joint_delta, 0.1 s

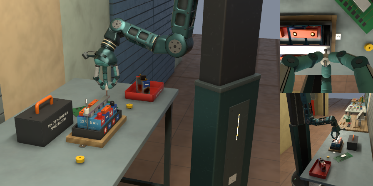R joints -22 -1 107 37 -89 117, 348 182 943, 0 0 -100, 1 -100 0, 13, tips 0 -16 152, 11 7 151, -13 8 151. Torso joints 841. Base. Camera -842 1039 1450, 71 -62 -35, -66 -75 0

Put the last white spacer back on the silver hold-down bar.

R500497465501531477487t500505498i494495497m505495498 B500500500
